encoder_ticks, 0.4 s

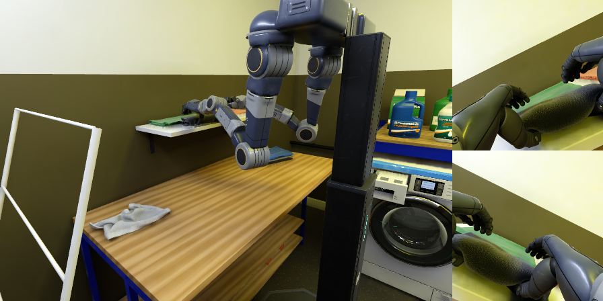R joints 28 20 -47 102 -6 -38 33, 611 -93 1192, 64 24 -73, 76 -4 65, 64, tips 15 7 124, 21 87 126, 4 86 125, -13 87 122, -28 89 109. L joints -17 17 -4 98 -16 -38 28, 610 34 1190, 64 -25 -73, -76 -3 -65, 65, tips 15 -6 124, 21 -86 126, 4 -86 125, -13 -86 121, -28 -88 110. Torso joints 789. Base. Camera -287 820 1354, 63 -72 -28, -76 -65 -3
2369,2275,1513,3206,1975,1616,2422,64,15,7,124,21,87,126,4,86,125,-13,87,122,-28,89,109,1859,2246,1999,3166,1863,1617,2370,65,15,-6,124,21,-86,126,4,-86,125,-13,-86,121,-28,-88,110,789,0,0,2048

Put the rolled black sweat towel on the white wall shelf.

2375,2305,1508,3225,2033,1540,2399,67,15,4,124,21,87,126,4,87,125,-12,87,122,-27,89,109,1870,2267,1993,3186,1916,1539,2329,64,15,-7,124,21,-86,125,4,-87,125,-13,-87,121,-28,-91,109,789,0,0,2048
